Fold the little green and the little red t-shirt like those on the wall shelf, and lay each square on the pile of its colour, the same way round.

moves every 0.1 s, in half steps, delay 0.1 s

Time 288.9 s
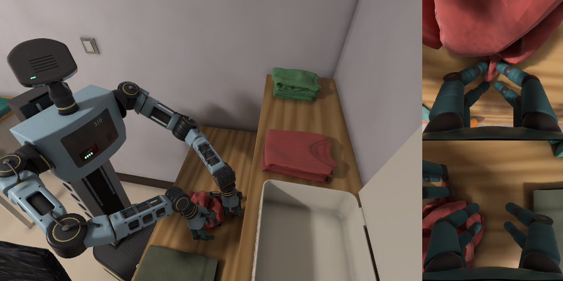C542 R489707358543590498474510404040t518472631i519528631m481528631r481472631e400642323 L515720385520598497516500599008t519511631i519487631m481489631r481508631e463659451

Lt500496501i500505500m500504501r500495500
Lt500496501i500506500m500504501r500494500
Lt500495500m500505500
L499504502t500494499i500507499m500507499
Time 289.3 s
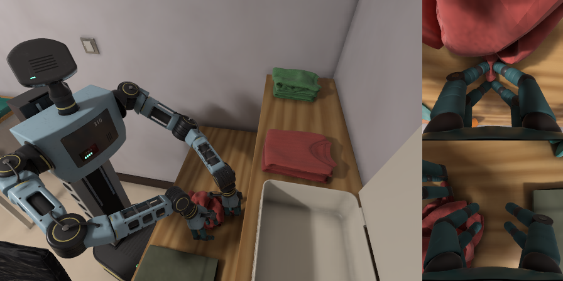C542 R489707358543590498474510404040t518472631i519528631m481528631r481472631e400642323 L515720385520598497517500599002t519508632i519489632m481491632r481505632e463659451

Lt500498499i500508499m500509499
Lt500492497i500513495m500512495r500487494
Lt500481490i500527484m500527484r500472483
Lt500472483i500539472m500538471r500461470
Lt500471481i500541469m500539468r500459466
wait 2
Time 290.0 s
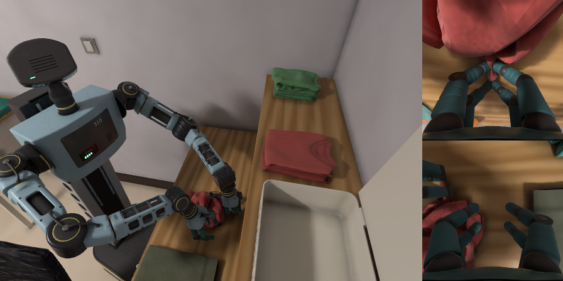C542 R489707358543590498474510404040t518472631i519528631m481528631r481472631e400642323 L515720385520598497517500599000t519507632i519491632m481495632r481504633e463659451

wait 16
L500500504500498500500e503494503
L499496508498496499500
L502486512498494499500
L503478514496492500500
R497498503 L502472516496488500500t500473483i500538473m500536472r500462470
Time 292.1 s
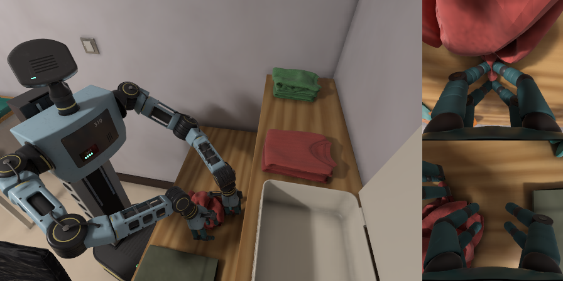C542 R489707358543590498474510404040t518472631i519528631m481528631r481472631e400642323 L515719386520598496514501599000t519507632i519491632m481495632r481504633e464658453

L502472520496486500500t500479488i500531481m500529481r500469479
L501476522496484500500t500484492i500523488m500521488r500477486
R498500504 L502478525493482501500
R502500505498498499500 L502480531490476502500
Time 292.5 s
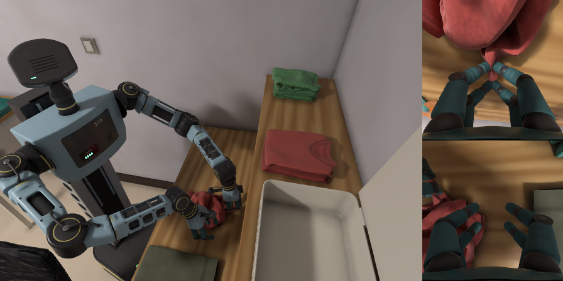C542 R489707358543590498474510404040t518472631i519528631m481528631r481472631e400642323 L516715389520598495506504600000t519507632i519491632m481494632r481504633e465658458

R503500508 L502482536490472502500
R505498513496500500500 L501482542488468502500
R508498517495500502500 L502482545488464502500
R512500523493500501500 L502484546488462503500
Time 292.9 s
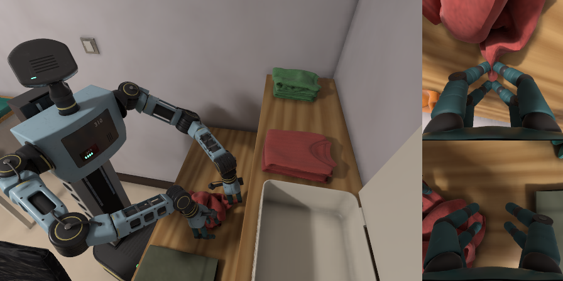C542 R490707359543590497475509404040t518472631i519528631m481528631r481472631e401642324 L517712394520598493492509599000t519507632i519491632m481494633r481504633e465659463

R515500526493498501500 L502484546488460503500t500483491i500525486m500524486r500475485
R515500526491498500500 L500484546488462503500t500484492i500523488m500522487r500477486
R516500524491498500500 L501486544488464503500
R514500523493498501500 L500488539490468502500
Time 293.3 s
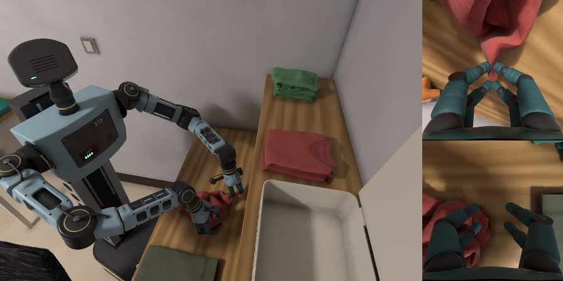C542 R493708364542591493475504403040t518472631i519528631m481528631r481472631e405642330 L517709403521597489468517593000t518507632i519490632m481494632r481504633e464660474

R513500521493498501500 L499490532490472502500
R509500515 L499492523493480501500
R506500511 L499494517496486500500
R502500505498500499500
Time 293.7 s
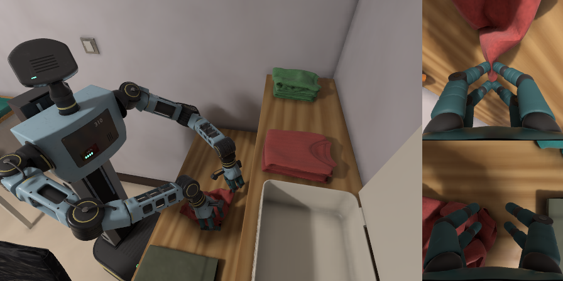C542 R495708367541591490476500403040t518472631i519528631m481528631r481472631e408642335 L518708408521597487454521586000t518507632i519490632m481493632r481504633e463661478

L498498504500496500500
hold
hold
hold
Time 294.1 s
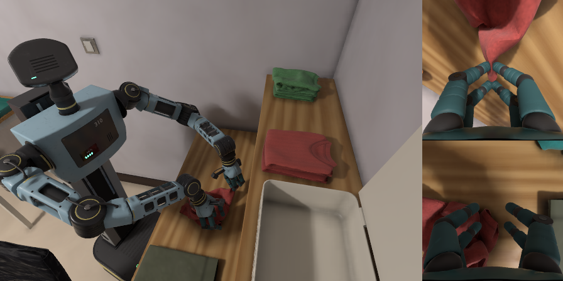C542 R496708367541591490476500403040t518472631i519528631m481528631r481472631e408642336 L518707409521597487452522585000t518507632i519490632m481493632r481504633e463661479

L497498503500498500500
L498498506500496500500
L499498513499492502500
L501498518497490501500
L502498525497486501500
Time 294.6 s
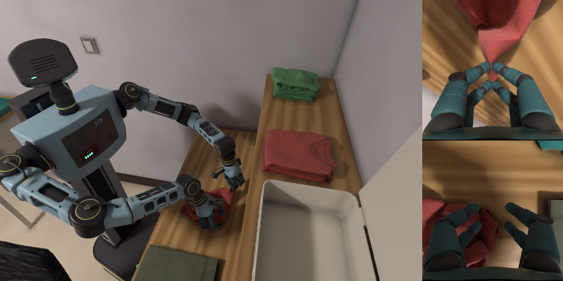C542 R496708367541591490476500403040t518472631i519528631m481528631r481472631e408642336 L518707410521597488449522583000t518507632i519490632m481493632r481504633e462661480

L502498529497484501500
L504496532497482503500
L505498535495480502500
L504498537495478502500
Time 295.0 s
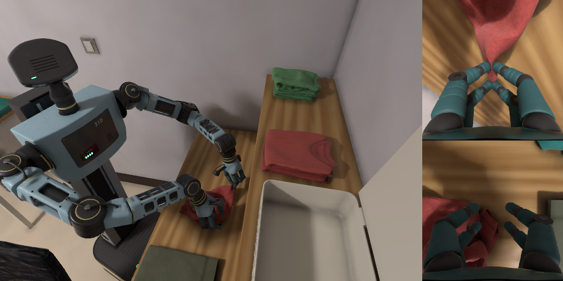C542 R496708367541591490476500403040t518472631i519528631m481528631r481472631e408642336 L519707415521597488441523578000t518507632i519490632m481493632r481504633e461661484

L504498537495478502500
L502498536497480503500
L503498534497482503500
L502498529497482503500
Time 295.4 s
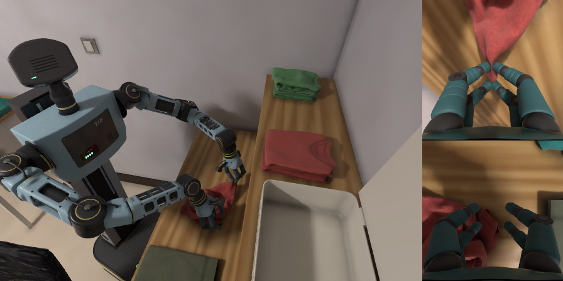C542 R496708367541591490476500403040t518472631i519528631m481528631r481472631e408642336 L520707421522597487432524569000t518507632i519490632m481493632r481504633e460661488

L502498525497486503500
L503498519497488501500
L501498513
L499498508500496500500
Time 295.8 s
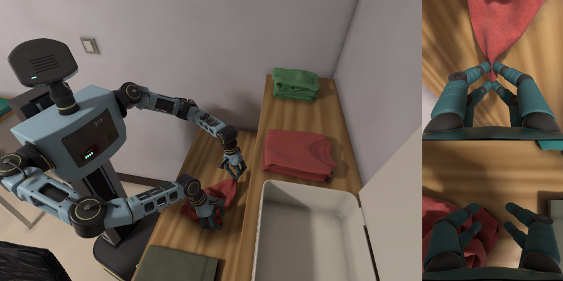C542 R496708367541591490476500403040t518472631i519528631m481528631r481472631e408642336 L521707425521597487426524563000t518507632i519490632m481493632r481504633e459660491

hold
L497498501
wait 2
L497498501500498500500e504494502
L498500506500496500500
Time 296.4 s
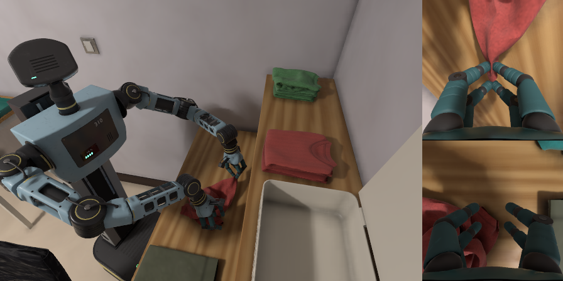C542 R496708367541591490476500403040t518472631i519528631m481528631r481472631e408642336 L521707426521597488425524562000t518507632i519490632m481493632r481504633e459660491

L497500512498494499500
L497500516497492501500
L498500521497488501500
L498502525497486501500
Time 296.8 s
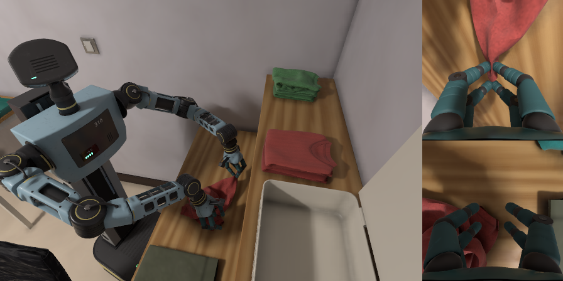C542 R496708367541591490476500403040t518472631i519528631m481528631r481472631e408642336 L521708428521597487423525559000t518507632i519490632m481493632r481504633e459659493

L497502527497486501500
L497502527497486503500
L496500524497488503500
L497500523497488501500
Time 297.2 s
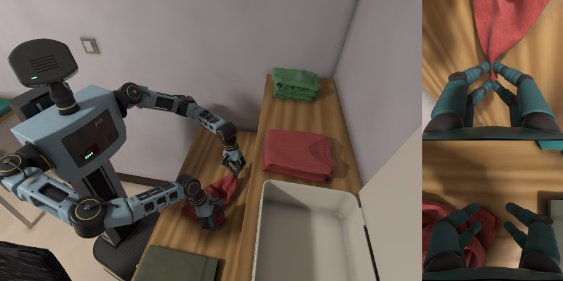C542 R496708367541591490476500403040t518472631i519528631m481528631r481472631e408642336 L521708433521597487418525552000t518507632i519490632m481493632r481504633e457659497

L497500516
L497500512500494500500
hold
hold
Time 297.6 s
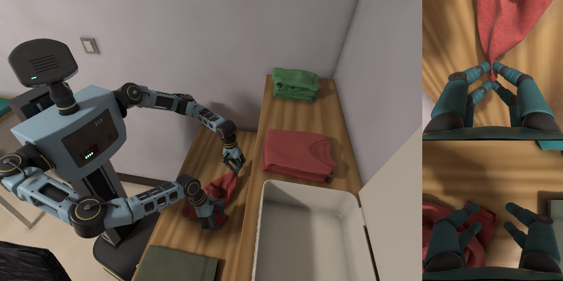C542 R496708367541591490476500403040t518472631i519528631m481528631r481472631e408642336 L521708435522597487416525548000t518507632i519490632m481493632r481504633e456658498

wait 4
R496498498
R494498493500502500500 L499498493 B500501502
R492498488 L497498486 B500501504
R488498482500504500500 L496498479500502500500 B500502507
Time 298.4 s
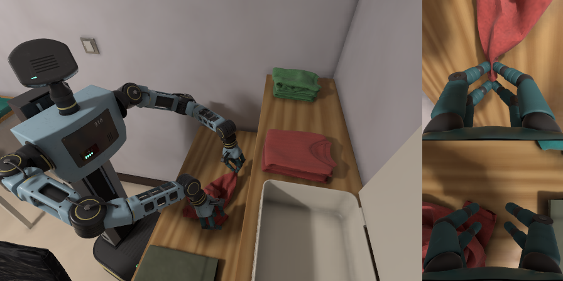C542 R496708367541591490476500403040t518472631i519528631m481528631r481472631e408642336 L521709436522597488416525548000t518507632i519490632m481493632r481504633e456659498

R486498472500504500500 L496498470500504500500 B500503509
R483498464500506500500 L495498461498506499500 B499504511
R480498461500506500500 L496498455498508499500 B499504514
R477498453500508500500 L494498447500508500500 B500505516
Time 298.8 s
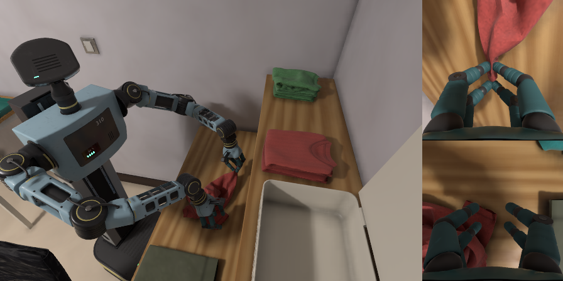C542 R496708368541591490476500403040t518472631i519528631m481528631r481472631e410641334 L521709436521597488415525547000t518507632i519490632m481493632r481504633e456660499

R473498447500508500500 L495496441500508500500 B500505517
R473500442500510500500 L495498432500510500500 B499506518
R470500439500510500500 L494498428500510500500 B499506520
R467498436500512500500 L493496425499510497500 B499506521
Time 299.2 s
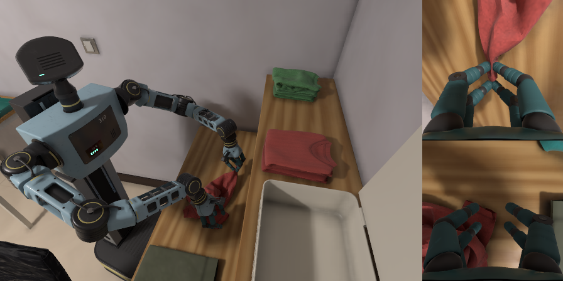C542 R496708368541590490477500403040t518472631i519528631m481528631r481472631e412641332 L521709437521597488415524547000t518507632i519490632m481493632r481504633e456662499

R466498433500512500500 L493498421498512499500 B499507522
R466500428500512500500 L493498416499512497500 B499508523
R466500428499512502500 L493498416500512500500 B500507524
R465500426499512502500 L493498416500512500500 B500507524
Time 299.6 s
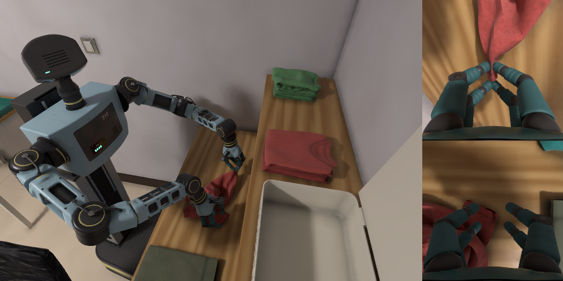C542 R496708369542590490477500403040t518472631i519528631m481528631r481472631e414640329 L521709437521597487415525547000t518507632i519490632m481493632r481504633e455663498

R465498426500512500500 L494496414500512500500 B499507524
R465498426500512500500 L491498415501512498500 B499507523
R463498429500512500500 L492496418499512497500 B499507523
R467500431499512502500 L493498421499512497500 B499507522
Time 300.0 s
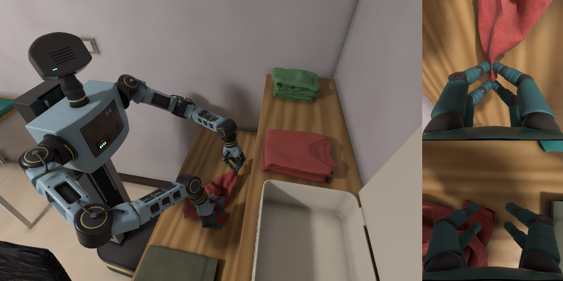C542 R496708369542590490477500403040t518472631i519528631m481528631r481472631e415639328 L521709437521597488415524547000t518507632i519490632m481493632r481504633e454663497

R468500434499512502500 L494498423498512499500 B499507521
R471500437500512500500 L494498428500510500500 B499506520
R473498442500510500500 L495498432500510500500 B500506518
R474498445500508500500 L494498439500508500500 B500505516
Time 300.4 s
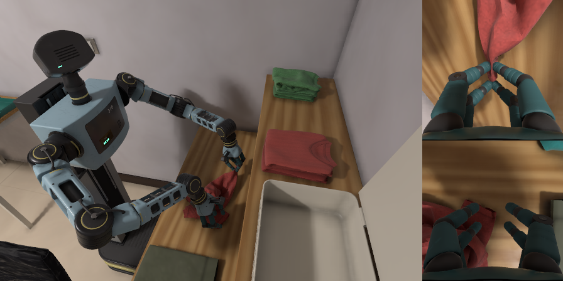C542 R496708369542590490476500403040t518472631i519528631m481528631r481472631e416639327 L521709437521597488415524547000t518507632i519490632m481493632r481504633e453662495

R478498451499508502500 L494498443498508499500 B499505515
R479500458500508500500 L495498452498508499500 B499504513
R482498466500506500500 L496496459 B500503511
R486498472500504500500 L496498468501504498500 B500503509
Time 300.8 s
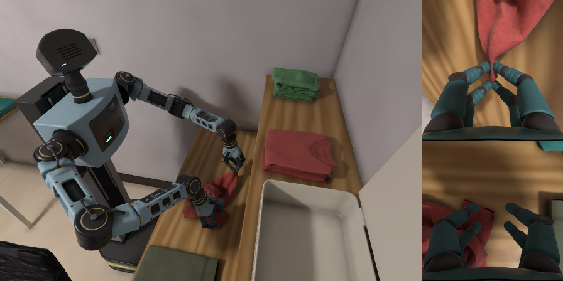C542 R496708368542590490476500403040t518472631i519528631m481528631r481472631e416638326 L521709436521597487415525547000t518507632i519490632m481493632r481504633e451660494

R490500478499504502500 L498500475501504498500 B500502506
R490500487 L496498485 B500501504
R494498493500502500500 L497498492
hold
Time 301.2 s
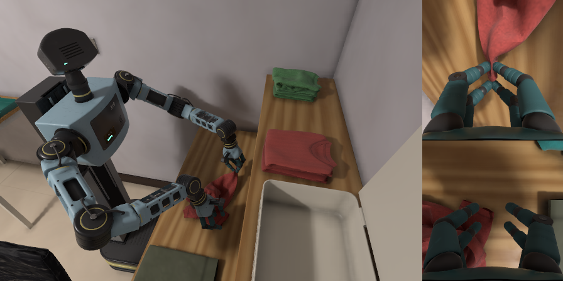C542 R496708367541591489476500403040t518472631i519528631m481528631r481472631e416638326 L521709436522597488416525547000t518507632i519490632m481493632r481504633e451660493

R498498499
hold
hold
hold
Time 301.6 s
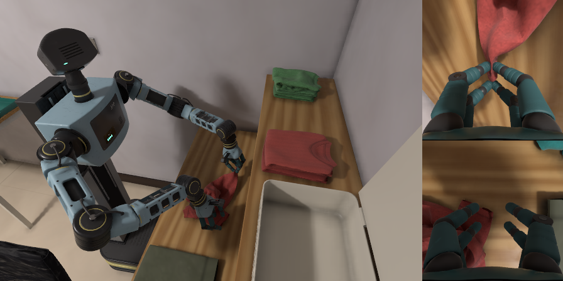C542 R496708367541591490476500403040t518472631i519528631m481528631r481472631e416638326 L521709435522597488416525548000t518507632i519490632m481493632r481504633e451660493

hold
R502498505500504500500t500501500i500498500m500498500r500501500
R504500511500508500500t500508498i500488497m500488497r500512497
R509502515501514503500t500504500i500496500m500496500r500504500
R514504519501520503500t500509498i500487497m500486497r500513497
R515504520501526503500t500499501i500501501m500501501r500499501
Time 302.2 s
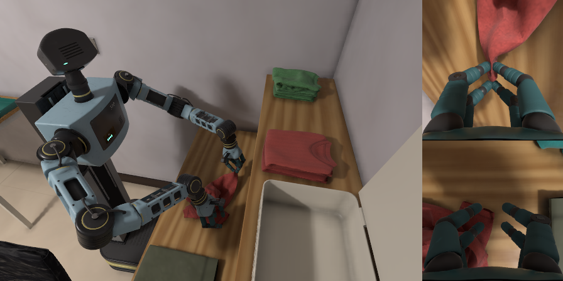C542 R497708368540591488471500404028t518477630i519522630m481521630r481478630e419639328 L521709435522597488416525548000t518507632i519490632m481493632r481504633e451660493

R517506521501530503500t500499501i500503501m500503501r500497501
R520506520501532503500
R520508520501532503500
R518508519501530503500
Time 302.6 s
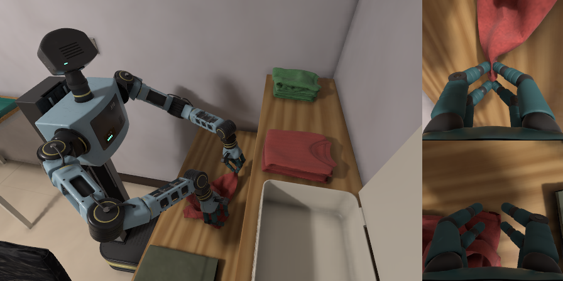C542 R500710371535592482455500411029t518477631i519522631m481522631r481478631e424640335 L521709435522597488416525548000t518507632i519490632m481493632r481504633e451660493

R516510518501528503500m500501500
R513510516501522503500
R508510512502516501500
R505512509500508500500
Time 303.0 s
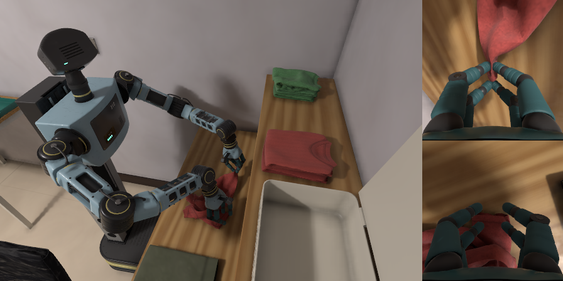C542 R503712374530593478441500419030t518477631i519523631m481523631r481477631e428642341 L521709435522597488416525548000t518507632i519490632m481493632r481504633e451660493

R502516505
R501520503
R499524502
R499524502
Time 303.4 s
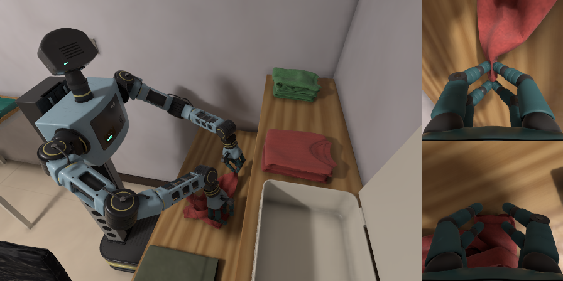C542 R504715375530593477439500420030t518477631i519523631m481523631r481477631e429643342 L521709435522597488416525548000t518507632i519490632m481493632r481504633e451660493

R499524502
R499518502
R497514501
R497508501
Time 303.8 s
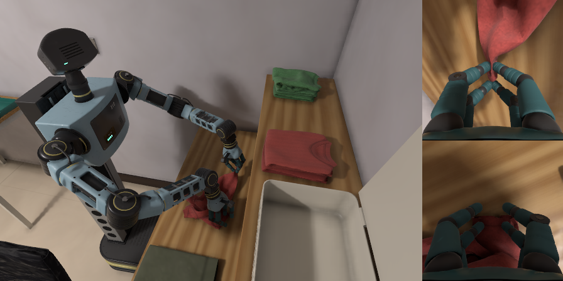C542 R504718375530593477440500420030t518477631i519523631m481523631r481477631e429645344 L521709435522597488416525548000t518507632i519490632m481493632r481504633e451660493

hold
hold
hold
Rt500505500i500496500m500496500r500504500
hold
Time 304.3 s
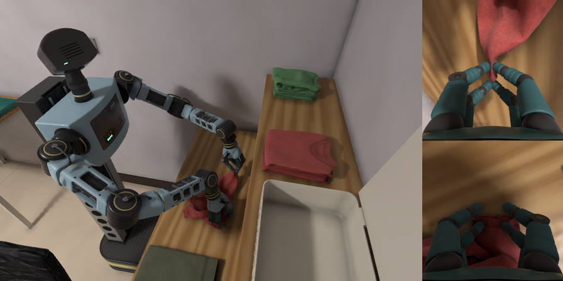C542 R504719375530593477440500420028t518478631i519523631m481523631r481477631e429645344 L521709435522597488416525548000t518507632i519490632m481493632r481504633e451660493

R498502499t500505500i500495500m500496500
Rt500505500i500496500m500496500r500504500
Rt500505500i500496500m500496500r500504500
Rt500505500i500496500m500496500
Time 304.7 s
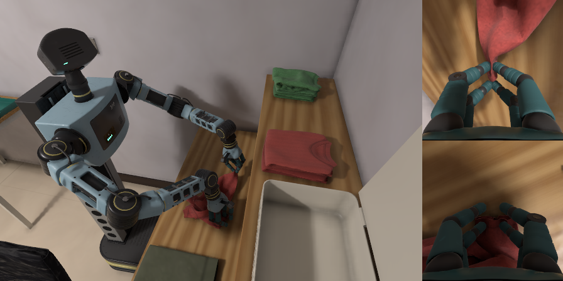C542 R504719375530593477440500420016t518485631i519517631m481518631r481482631e429645344 L521709435522597488416525548000t518507632i519490632m481493632r481504633e451660493

Rt500505500i500496500m500496500r500504500
Rt500505500i500496500m500496500r500504500
Rt500505500i500496500m500496500
Rt500505500i500496500m500501500r500504500
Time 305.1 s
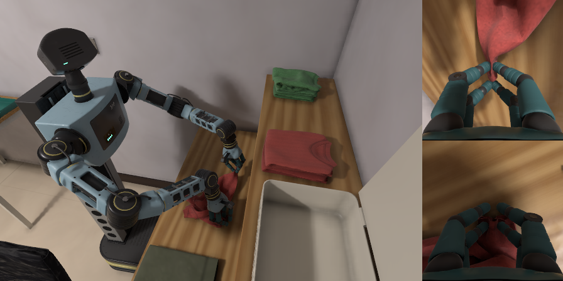C542 R504719375530593477440500420006t518491631i519513631m481514631r481486630e429645344 L521709435522597488416525548000t518507632i519490632m481493632r481504633e451660493

Rt500505500i500496500
Rt500505500i500496500m500503501r500503501
Rt500505500i500496500m500502501r500503501
Rt500505500i500495500r500504501
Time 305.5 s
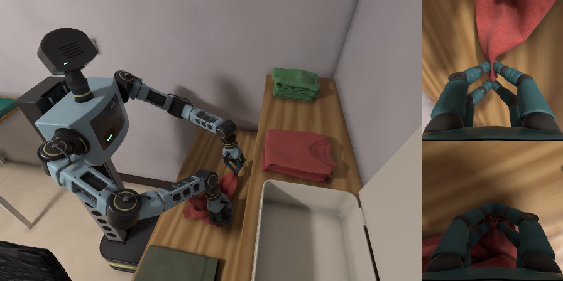C542 R504719375530593477440500420000t518496632i519510631m481515631r481489631e429645344 L521709435522597488416525548000t518507632i519490632m481493632r481504633e451660493

R496502498i500500499r500505500
Ri500500499r500505500
Rr500505500
R496502498r500505500
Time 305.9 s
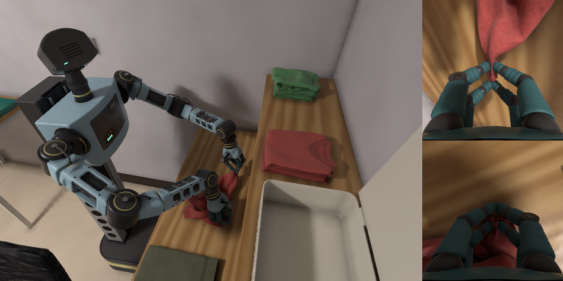C542 R504719375530593477440500420000t518498632i519512632m481515631r481494631e429645344 L521709435522597488416525548000t518507632i519490632m481493632r481504633e451660493

Rr500505500
R497502497t500503499i500497499m500499500r500501500
R497502497t500509495i500487494m500489496r500510494
Rt500517489i500474486m500475488r500522485
R496502498t500524483i500463475m500465478r500533474
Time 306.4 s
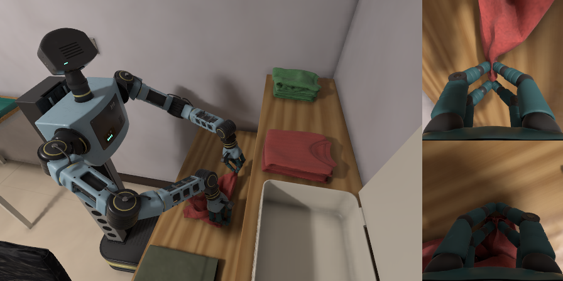C542 R504719375530593477440500420000t518500631i519511631m481514630r481497631e429645343 L521709435522597488416525548000t518507632i519490632m481493632r481504633e451660493

R496500498t500525482i500462473m500463476r500534472
Rm500464476
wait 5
R498496499 L497498501
R497490501501498498500 L497496503501498498500
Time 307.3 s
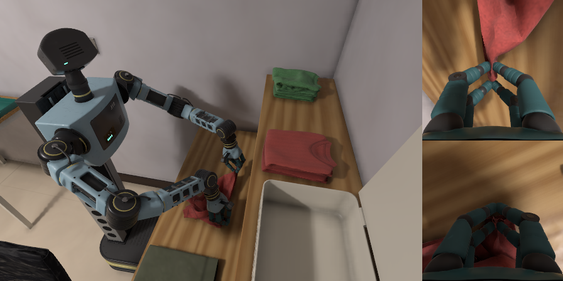C542 R504719374530593477440500420000t518501630i519510631m481513630r481498630e428645343 L521709435522597488416525548000t518507632i519490632m481493632r481504633e451660493

R498480504499494497500 L497492503499496497500
R499468506499490497500 L496488505498494495500
R499458506498486495500 L495484507498492495500
R500450509498484495500 L492480508498492495500
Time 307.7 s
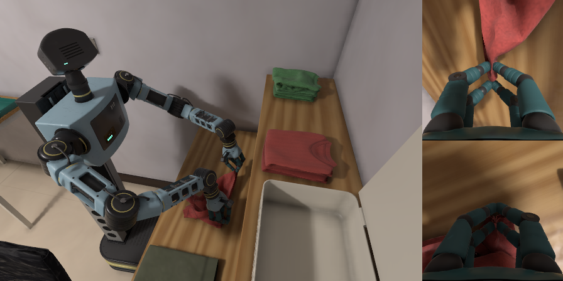C542 R504715375532592478444500417000t518501630i519510631m481513630r481498630e428643341 L520707436524596488415527545000t518507632i519490632m481493632r481504633e451661495

R500442509496484494500 L492478509499492493500
R502438510496482494500 L493476510497490492500
R502434512496482494500 L493474510498490490500
R502434512496480494500 L494472508496490489500
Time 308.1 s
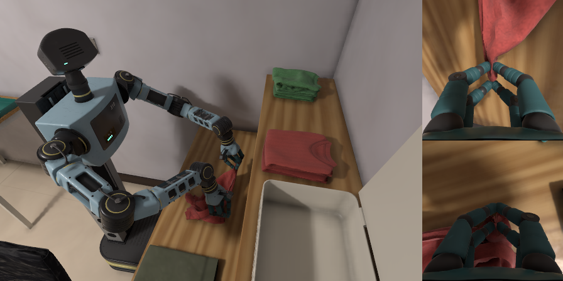C542 R504705377538590480452501412000t518501630i519510631m481513630r481498630e427639338 L520703437529595488414532540000t518507632i519490633m481493632r481504633e450662498

R502432512494482493500 L496472509498492490500
R502434512494482493500 L496470509496492489500
R502434512494482493500 L496468509496494489500
R502434512492482492500 L497464507497494488500
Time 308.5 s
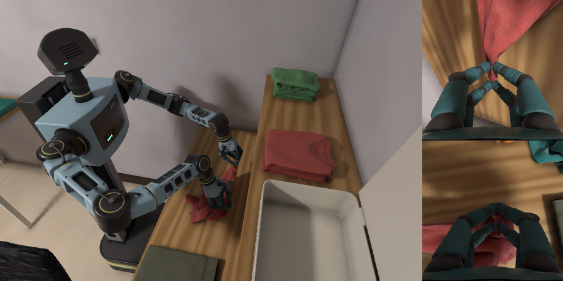C542 R505694378544588482462500408000t518501630i519510631m481513630r481498630e426635336 L519698439536593487414538535000t518507632i519490633m481493632r481504633e449662501

R503430512491482490500 L497458507497496486500
R503428514490482489500 L499452508496496485500
R503426514488482488500 L498446510495494482500
R503422514486480487500 L498442510493494482500
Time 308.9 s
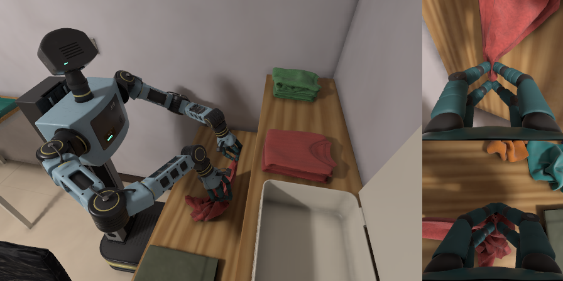C542 R506684380550585482471497404000t518501630i519510631m481513630r481498630e426631335 L519692440543589487417545533000t518507632i519490633m481493632r481504633e449662504

R504420515487480485500 L497438512494494480500
R504418515487480485500 L500436511494494480500
R504418515487482485500 L498434510494496480500t501483491i500525486m500524486r500475485
R504420515487482485500e501462503 L500434509494496480500t501485493i500523488m500522488r500477487
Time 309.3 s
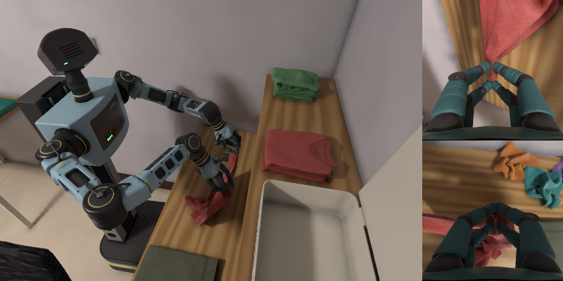C542 R507668383560578482483490402000t518501630i519510631m481513630r481498630e426625334 L520680441554582485422556527000t518506632i519490633m481493632r481504633e448662508

R505422513487482485500 L499434508494496480500
R503422512487484485500 L500434511493494482500e504486515
R502424510487486485500 L499434508495494482500
R502426510489488486500 L499436508494496484500
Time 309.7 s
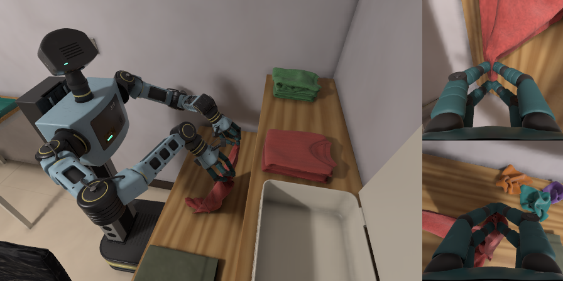C542 R508655385568571482491484402000t518501630i519510631m481513630r481498630e425619334 L520669443564575483428566523000t518506632i519490633m481493632r481504633e449660511

R503430508490490489500 L501440507496496485500
R503430508490492489500 L501440507496496485500
R503428508490494489500 L502438505494496484500
R503426508490494487500 L504434506494498484500
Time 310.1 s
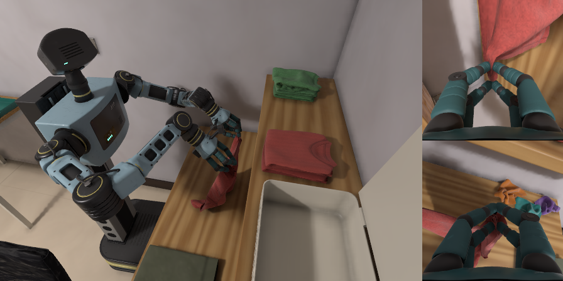C542 R509643386573566482495478403000t518501630i519510631m481513630r481498630e425614334 L521659444570569483434572519000t518506632i519490633m481493632r481504633e450658512

R504424506490494487500 L504432506494498484500
R504424506489494486500 L506430507496498485500
R505424504489496486500 L507432505495498487500
R504428506490496487500 L507434505495500487500
